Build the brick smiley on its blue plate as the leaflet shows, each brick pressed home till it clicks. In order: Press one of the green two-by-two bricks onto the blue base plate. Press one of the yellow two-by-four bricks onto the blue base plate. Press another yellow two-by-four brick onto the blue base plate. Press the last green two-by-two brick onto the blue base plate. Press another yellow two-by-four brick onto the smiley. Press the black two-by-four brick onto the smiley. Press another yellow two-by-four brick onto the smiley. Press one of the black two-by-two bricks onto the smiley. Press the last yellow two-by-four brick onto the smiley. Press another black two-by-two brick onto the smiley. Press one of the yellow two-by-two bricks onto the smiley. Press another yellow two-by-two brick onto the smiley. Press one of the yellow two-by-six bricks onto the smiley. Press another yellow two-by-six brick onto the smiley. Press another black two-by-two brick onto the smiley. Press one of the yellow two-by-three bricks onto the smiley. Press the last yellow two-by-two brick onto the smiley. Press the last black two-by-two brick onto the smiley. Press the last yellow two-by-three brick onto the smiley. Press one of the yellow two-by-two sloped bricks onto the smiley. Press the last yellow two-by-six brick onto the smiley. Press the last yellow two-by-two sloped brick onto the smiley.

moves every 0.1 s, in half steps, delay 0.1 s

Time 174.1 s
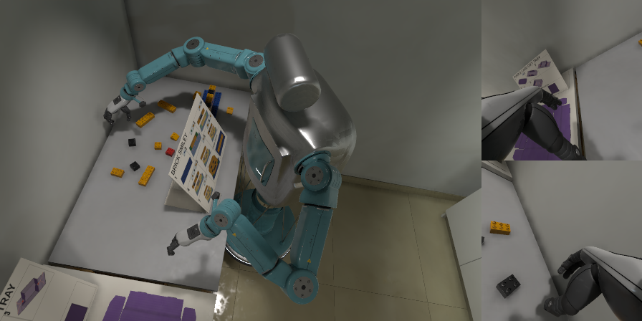C556 R392783482499600500408499461052t515513625i521580625m504580625e475709519 L485747332500600500594499535096t515512623i521394624m504394625e563723299

hold
hold
hold
R513498517500490500500
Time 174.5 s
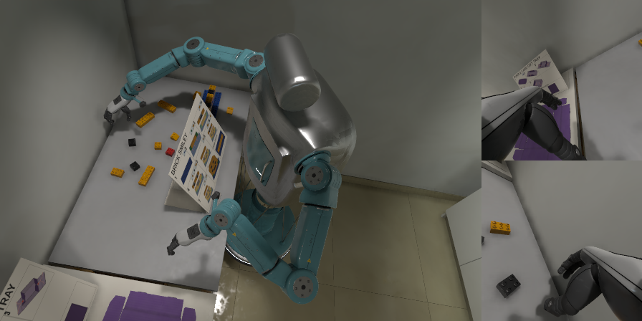C556 R391783483499600500408499461052t515513625i521580625m504580625e475709519 L485747332500600500594499535096t515512623i521394624m504394625e563723299

R529496533500478500500
R549498557500472500500
R565502570500470500500
R574506578500472500500
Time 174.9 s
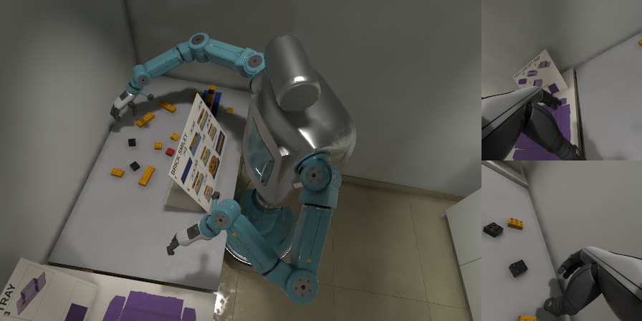C556 R399783491499600500415499447052t515513625i521580625m504580625e480708526 L484747332500600500594499535096t515512623i521394624m504394625e563723299

R576508578500472498500
R575510580498472498500
R575510580498472498500
R573512580500472500500
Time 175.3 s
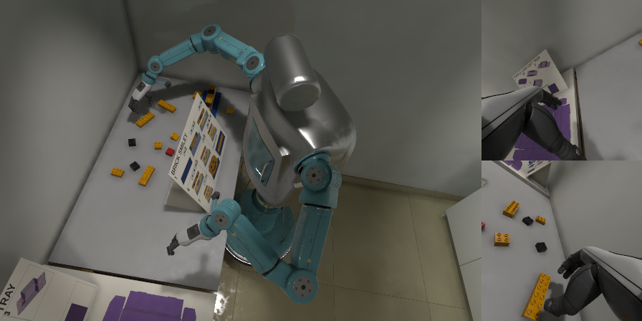C556 R415785508499600500427499431052t515513625i521580625m504580625e492705538 L485747332500600501594499535096t515512623i521394624m504394625e563723299

R574514578500472500500
R570518575500474498500
R561522568500474498500
R546528549500476498500
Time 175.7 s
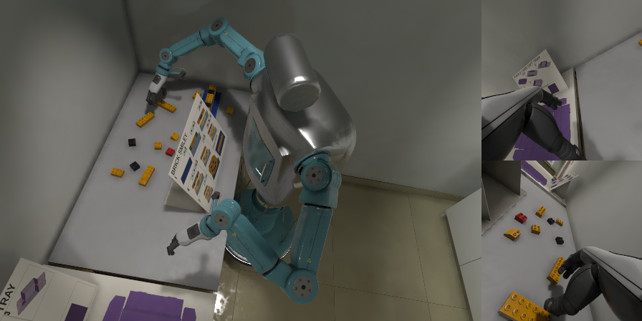C556 R430788524500600500442499418052t515513625i521580625m504580625e500701544 L485747332500600501594499535096t515512623i521394624m504394625e563723299

R529530531500482500500
R514522515500490500500
hold
hold
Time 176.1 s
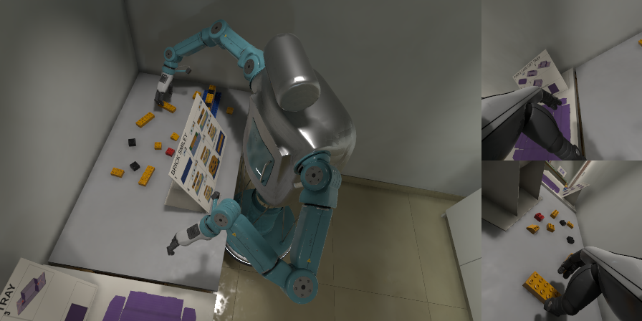C556 R435793530499600499451499413052t515513625i521580625m504580625e500703544 L485747332500600500594499535096t515512623i521394624m504394625e563723299

hold
hold
R500500500
R502500502
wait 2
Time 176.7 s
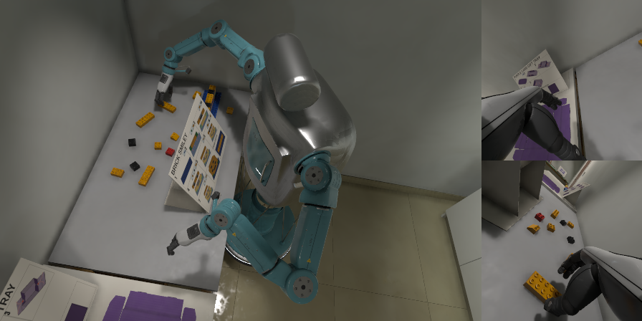C556 R435793530500600499451499413052t515513625i521580625m504580625e500703544 L485747332500600500594499535096t515512623i521394624m504394625e563723299

hold
R500526498t500506500i500495500m500496500
R500550498502500500500
R500552498i500495500m500496500
R500536500t500505500i500495500m500496501
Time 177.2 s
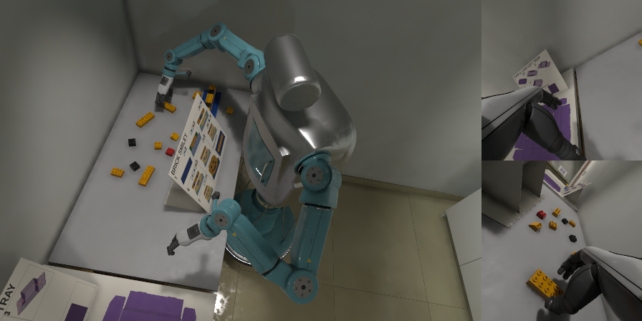C556 R435798530500600500451500413045t515517625i521577625m504577625e499707542 L485747332500600500594499535096t515512623i521394624m504394625e563723299

R500522500t500505500i500495500m500496501
R500512500i500495500m500495500
Rt500505500i500495500m500494500
Rt500505500i500495500m500494500
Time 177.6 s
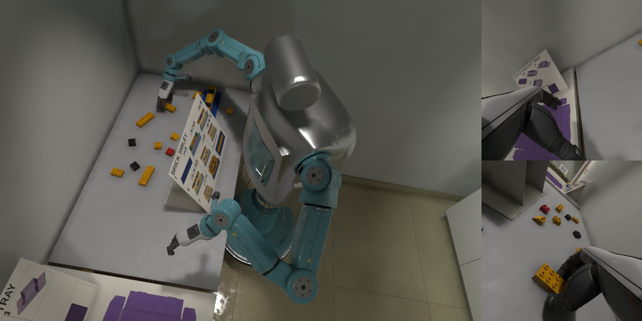C556 R435803530500600500451500413035t516522625i521571625m504572626e498711540 L485747332500600500594499535096t515512623i521394624m504394625e563723299

Rt500505500i500495500m500495500
Rt500501500i500499500m500499500
Rt500507498i500496499m500498499
Rt501514496i500493498m500496498
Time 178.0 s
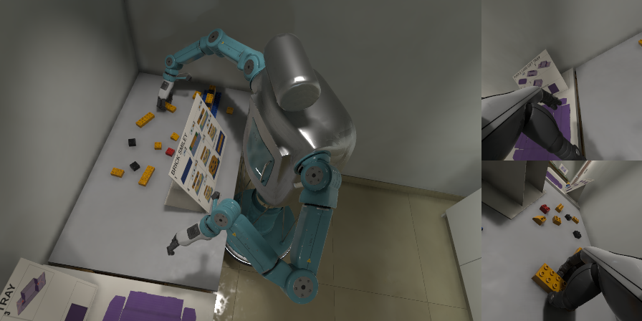C556 R435803530500600500451500413029t516524625i521568626m504568626e498711540 L485747332500600500594499535096t515512623i521394624m504394625e563723299

Rt501518495i499490497m500494498
Rt501516496
Rt501516496i499489497m500493498
R500486500
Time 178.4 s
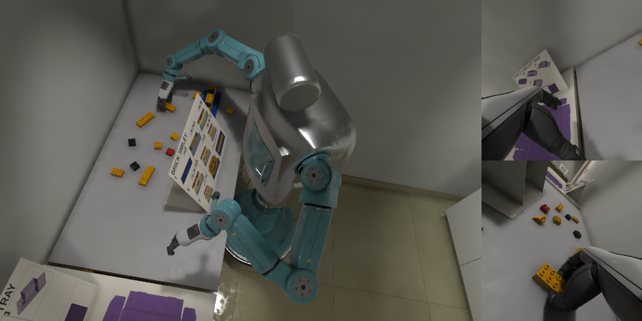C556 R435803530500600500451500413027t516526624i521567625m504568626e498711540 L485747332500600500594499535096t515512623i521394624m504394625e563723299

R498458498m500494498
R492438488500506500500
R485432469500516500500
R478430450498524500500
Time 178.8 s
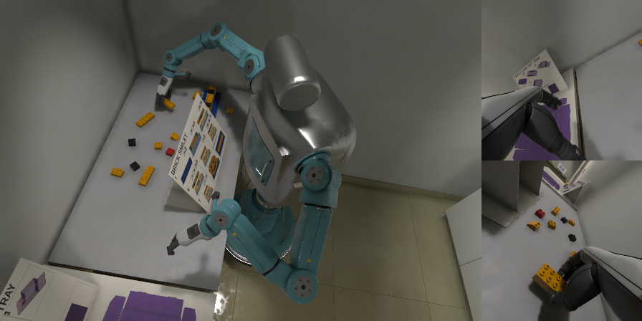C556 R434794528500600501449500414027t516526624i521567625m504567626e500705543 L485747332500600500594499535096t515512623i521394624m504394625e563723299

R477430435498528500500
R480432429500530500500
R486434429500534500500
R495438436498536500500
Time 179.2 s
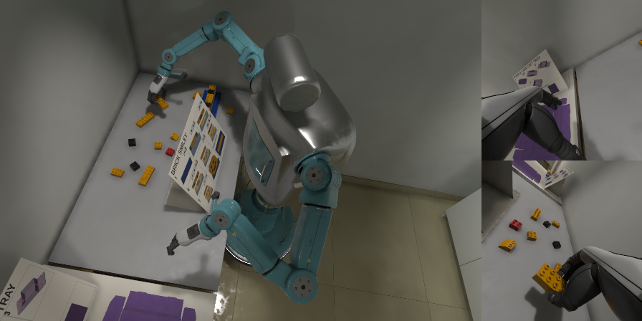C556 R430780515500600501432501427027t516526624i521567625m504567626e503695546 L485747332501600500593499535096t515512623i521394624m504394625e563723299

R507444448498536502500
R523452463498536502500
R540462481498538500500
R559474498498538500500
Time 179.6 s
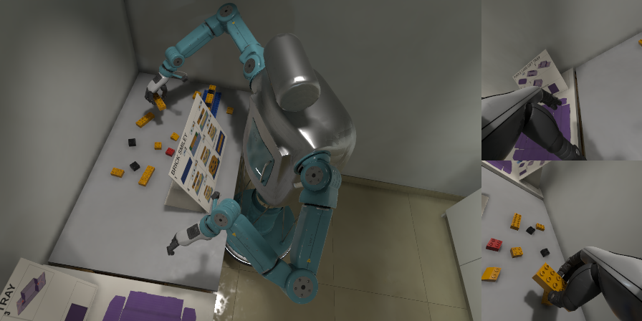C556 R433769505499600500415499447027t516526624i521567625m504567626e507687548 L485747332501600500594499535096t515512623i521394624m504394625e563723299

R578486518498538500500
R590496532498536500500
R592504541498532500500
R594512545498530500500
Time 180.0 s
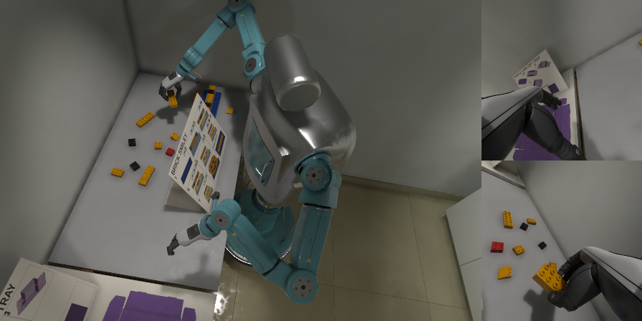C556 R450766509499600500404499470027t516526624i521567625m504567626e518675550 L485747332500600500594499535096t515512623i521394624m504394625e563723299

R593518547500528500500
R593524547500526500500
R594530545500526498500
R592534541500526498500
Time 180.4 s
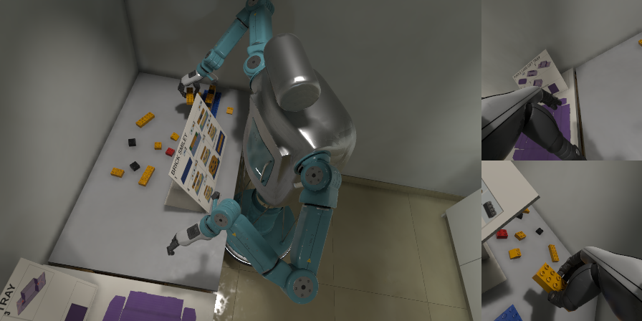C556 R469770519498600499401498490027t516526624i521567625m504567626e536673552 L485747332500600501594499535096t515512623i521394624m504394625e563723299

R586540533500526498500
R571544525500524500500t500516496
R547544512500520500500
R525536506500514498500
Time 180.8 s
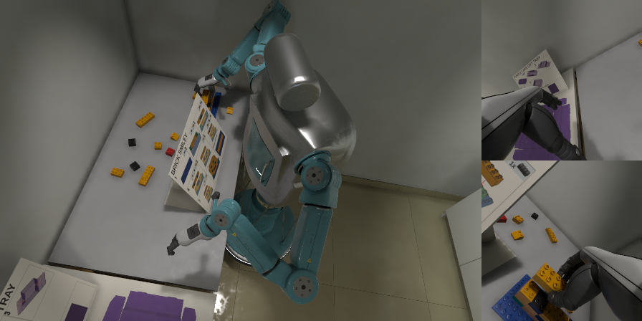C556 R485778525498600500400498508027t515526624i521567625m504567626e554679551 L485747332500600501594499535096t515512623i521394624m504394625e563723299

R510520502
hold
hold
hold
R500514500
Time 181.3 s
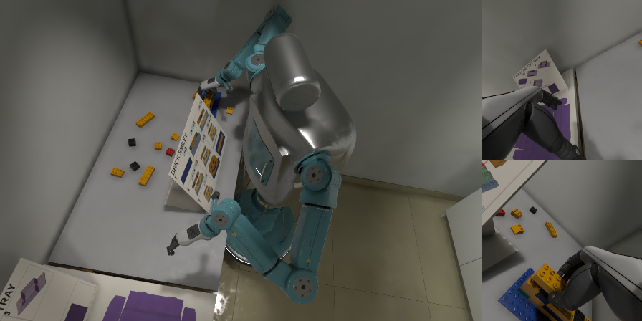C556 R488782525499600500401499513027t515526624i521567625m504567626e557684551 L485747332500600500593499535096t515512623i521394624m504394625e563723299

R500524500
R500520500
R500510502
R500504500
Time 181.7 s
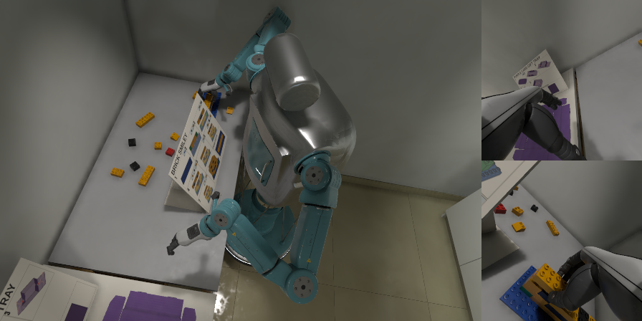C556 R488785525499600500401499513027t515526624i521567625m504567626e556687551 L485747332500600500594499535096t515512623i521394624m504394625e563723299

hold
hold
hold
R500504500t501518495i500488497m501493498
R500508500500502500500t501519495
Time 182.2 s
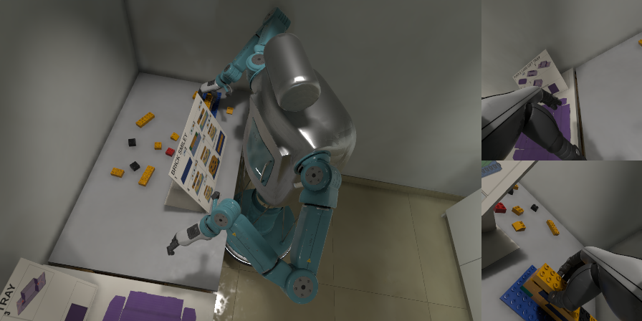C556 R488786525499600500401499513027t515526624i521567625m504567626e556687551 L485747332500600500594499535096t515512623i521394624m504394625e563723299

R500510500
R502512500
R502512500
R502512500
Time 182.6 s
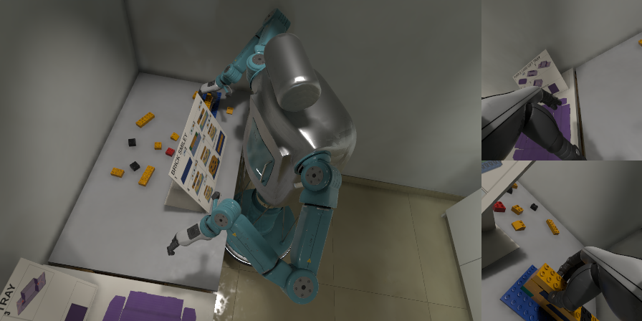C556 R488787525498600500401498514026t515526624i521567625m505567625e556689551 L485747332500600500594499535096t515512623i521394624m504394625e563723299

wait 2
R500506500
R500500500
R500498500t502517496i500489497m500494498
R500494500
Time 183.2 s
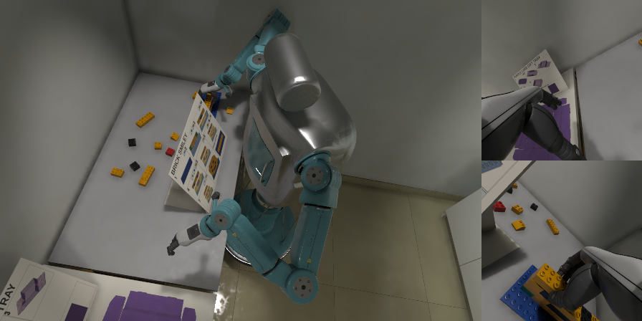C556 R488787525499600500401499514026t515526624i521567625m505567626e556688551 L485747332500600500593499535096t515512623i521394624m504394625e563723299

hold
hold
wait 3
R500502500t501509498i499495499m500497499
Rt499500500i500499500m500499500
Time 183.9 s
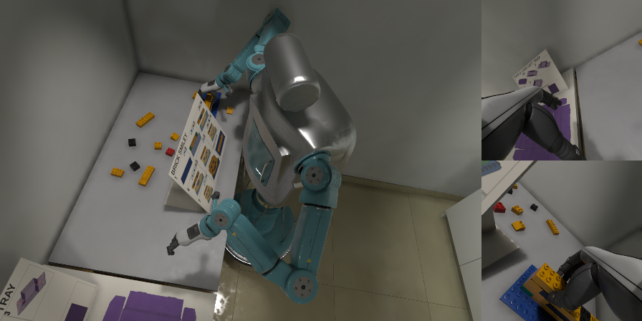C556 R488786525499600500401499514027t515525625i522567625m505567626e556688551 L485747332500600500594499535096t515512623i521394624m504394625e563723299

Rt500499500i500501500m500501500
R500496500t500499500i500502500m500502500
R500490500t500499500i500502500m500503500
R500484500t500498500i500503500m500503500
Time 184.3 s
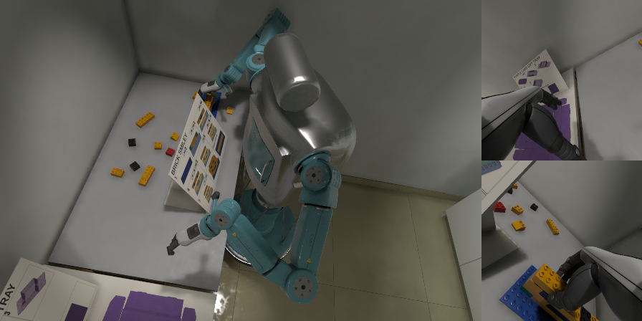C556 R488786525499600500401499514031t515523625i522568626m505569626e556688551 L485747332500600500594499535096t515512623i521394624m504394625e563723299

R500478500t500492500i500508500m500508500
R506474501t500490500i500511500m500510500
R533484496
R556496492m500504499e552488481
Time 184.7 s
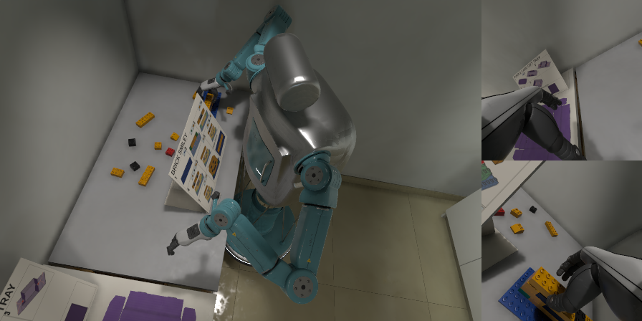C556 R488782525499600500401499513044t515517625i522576626m504576626e557684551 L484747332500600500594499535096t515512623i521394624m504394625e563723299

R544508491t500499499e533498487
R519516497e504506499
R504522499e495514503
R504524501e498520502
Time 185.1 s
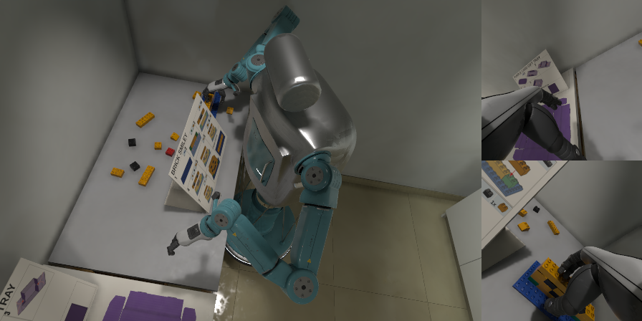C556 R496783524499600500401499514052t515513624i522580626m504580625e564683548 L485747332500600500594499535096t515512623i521394624m504394625e563723299

R506530501i500502500e495524503
R508534501499500496500m500501501
R508536501m500501502
R508536501i500502501
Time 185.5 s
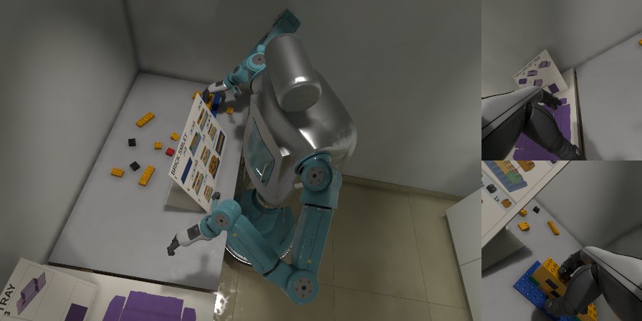C556 R496784524495600501401495513051t515513624i521579625m504580624e566686548 L485747332500600501594500535096t515512623i521394624m504394625e563723299

R508536501m500501503
Ri501502501
R508536503m501501503
Ri501503501
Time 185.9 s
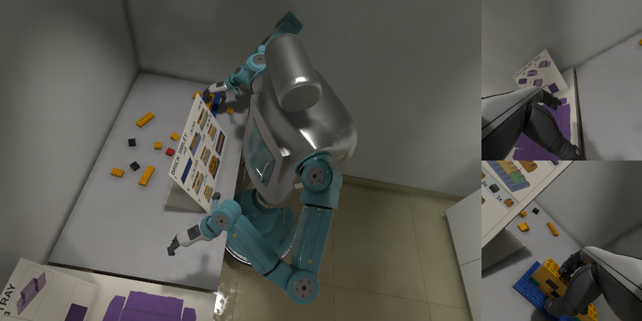C556 R496784523493600501401493513052t515513624i520580625m503580624e568688547 L485748332500600501594499535096t515512623i521394624m504394625e563723299

Rm501502504
R504524503i501503502
R497504504
R493496505
